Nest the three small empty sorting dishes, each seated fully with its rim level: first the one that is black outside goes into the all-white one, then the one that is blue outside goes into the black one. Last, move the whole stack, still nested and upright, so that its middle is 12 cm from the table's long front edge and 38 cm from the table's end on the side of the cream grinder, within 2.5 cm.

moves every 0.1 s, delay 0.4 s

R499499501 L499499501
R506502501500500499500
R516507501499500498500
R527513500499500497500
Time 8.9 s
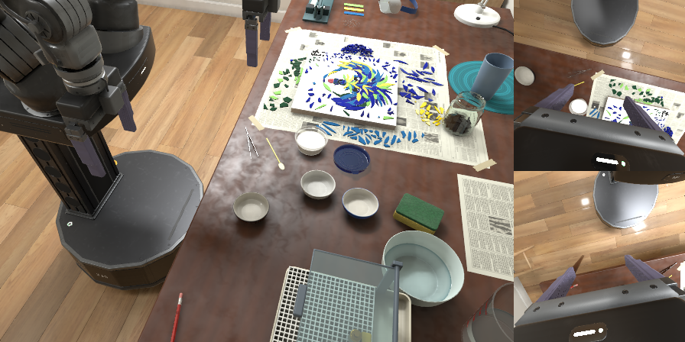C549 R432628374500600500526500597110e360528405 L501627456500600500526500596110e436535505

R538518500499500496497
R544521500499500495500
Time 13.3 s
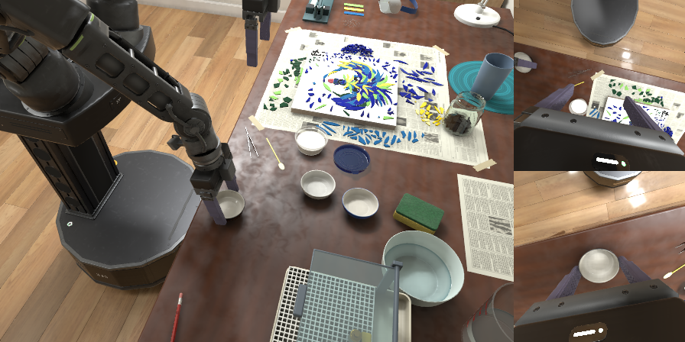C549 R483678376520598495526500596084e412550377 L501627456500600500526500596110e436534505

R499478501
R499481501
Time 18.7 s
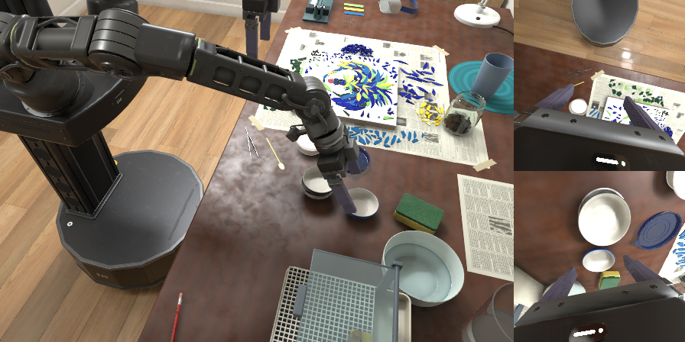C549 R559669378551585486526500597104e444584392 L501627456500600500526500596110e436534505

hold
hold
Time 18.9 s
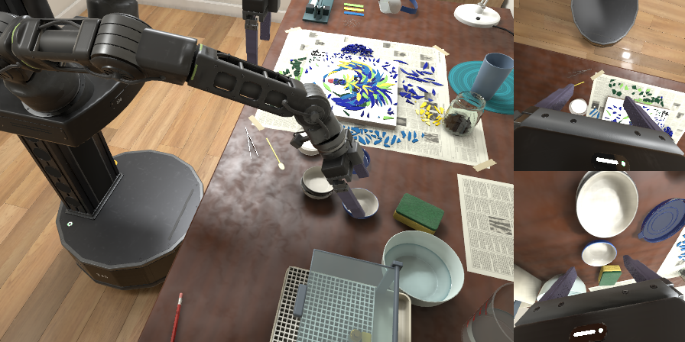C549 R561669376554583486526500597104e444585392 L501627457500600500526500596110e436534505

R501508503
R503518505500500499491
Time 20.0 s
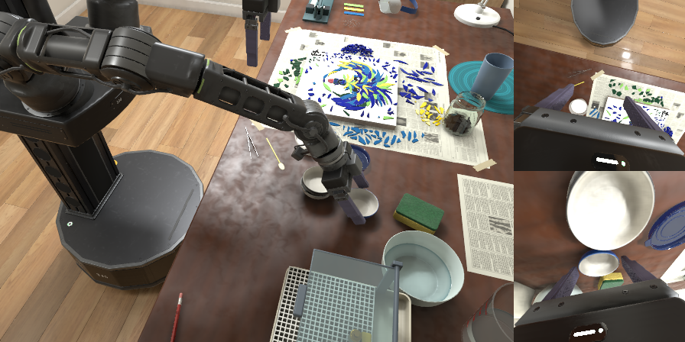C549 R562677377554583485526500597095e446591394 L501627457500600500526500596110e436534505

R499497500
R499489500
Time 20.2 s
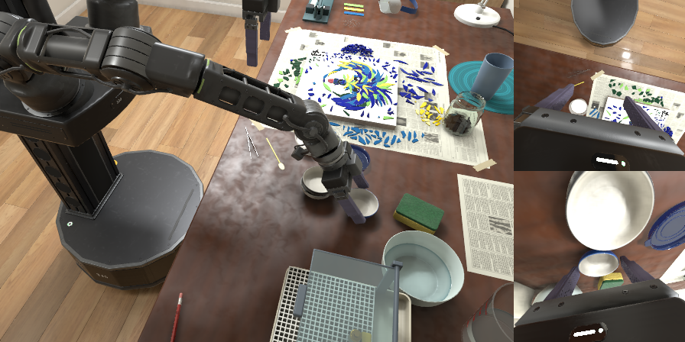C549 R562678378554583486526500597084e446591394 L501627457500600500526500596110e436534505

R499480501
R499473501
R499470501
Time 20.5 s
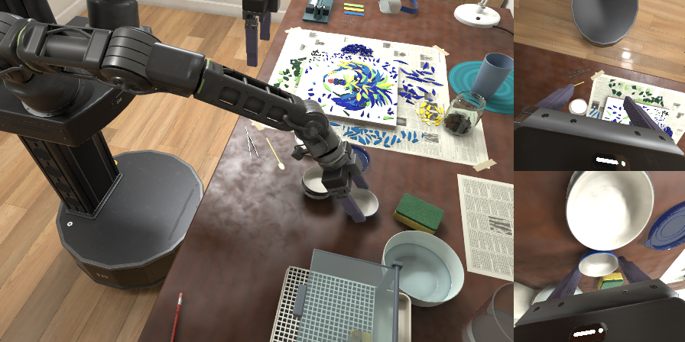C549 R562677378554583486526500597084e446591394 L501627457500600500526500596110e436534505

R499475501
R499482500
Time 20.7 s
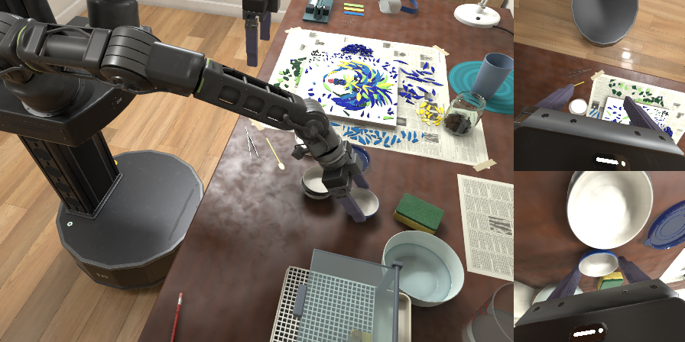C549 R562673377554583486526500597084e445589393 L501627457500600500526500596110e436534505

R499490500
hold
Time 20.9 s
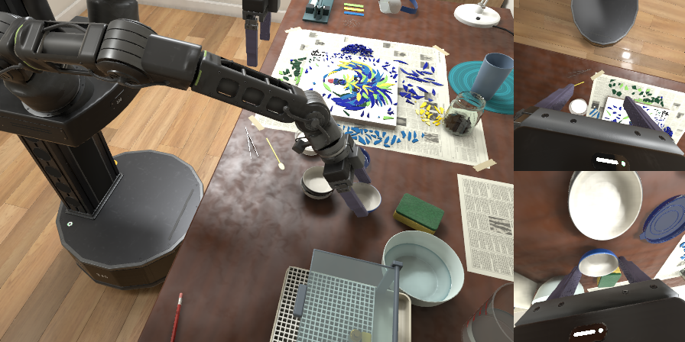C549 R562668378554583486526500597084e444585393 L501627457500600500526500596110e436534505

hold
hold
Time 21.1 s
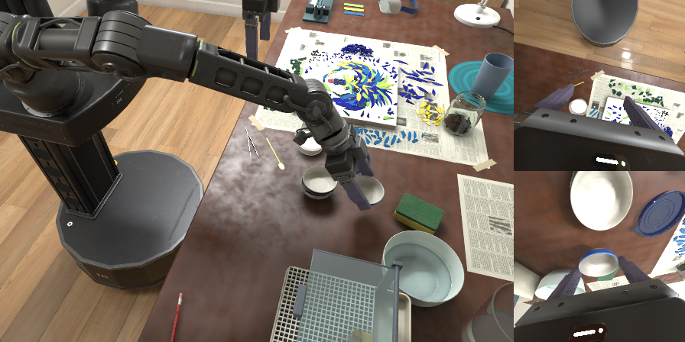C549 R562663378554583486526500597084e444583393 L501627457500600500526500596110e436534505

R491499506e497492496
R481498512e490478493
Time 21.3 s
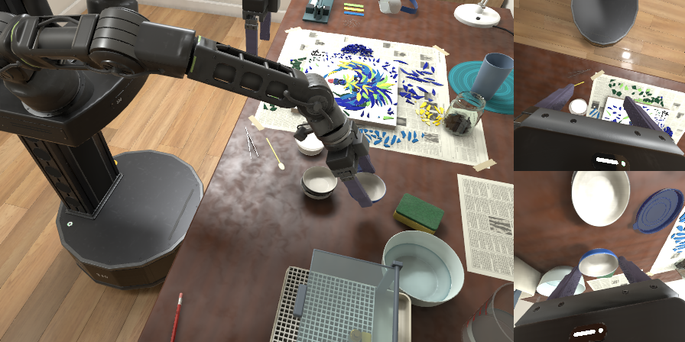C549 R562662378554583486526500597084e444583393 L501627457500600500526500596110e436534505

R471497517e487467497
R465499521
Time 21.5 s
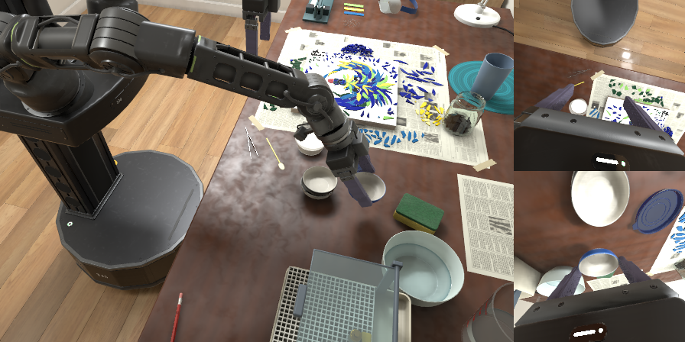C549 R562662378554583485526500597084e444583393 L501627457500600500526500596110e436534505

R464500521
R467500519
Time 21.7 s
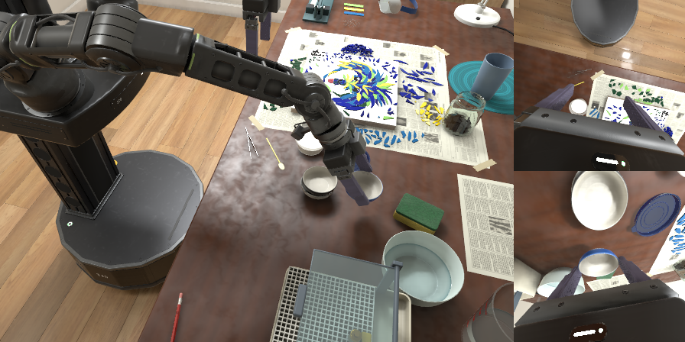C549 R557662381555582485526500597084e441577391 L501627456500600500526500596110e436534505

R474499515
R482499510
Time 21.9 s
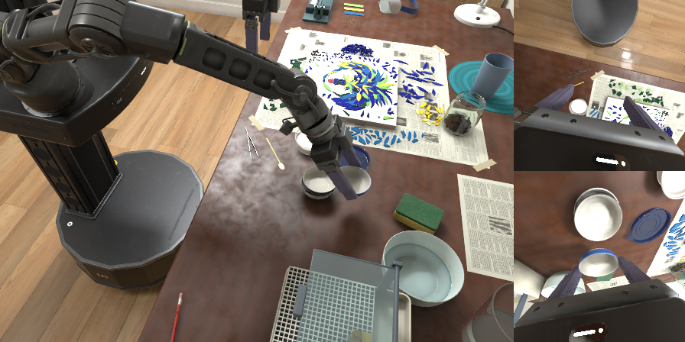C549 R551662385555582486526500597084e438568392 L501627457500600500526500596110e436534505

R491500505
hold
